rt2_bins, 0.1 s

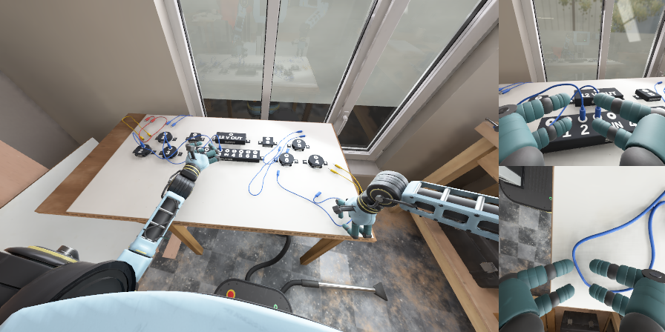R 405 -266 21, 0 0 -100, 96 27 0, 17, tips 19 -17 109, 19 16 108, -19 17 109, -19 -17 109. L 590 292 106, 100 -2 -6, -2 -100 0, 26, tips 19 21 109, 19 -21 109, -19 -21 109, -19 21 109. Base. Head 12 50. Camera 128 15 589, 62 13 -77, 21 -98 0

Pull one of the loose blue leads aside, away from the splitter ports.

0 128 128 128 128 128 128 201 128 128 128 128 128 128 128 127 128 128 130 129 128 128 128 128 128 128 197 128 128 128 128 128 128 128 128 128 128 128 128 128 128 128 128 128
